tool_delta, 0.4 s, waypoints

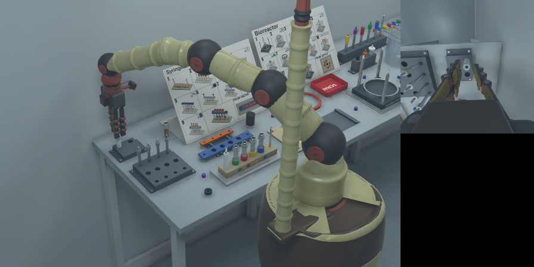R -319 1360 1874, 0 100 0, -59 0 81, 30. Base. Camera 1460, 0 59 81, 100 1 0

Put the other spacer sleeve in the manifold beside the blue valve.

R500499526500500500500 B500500500
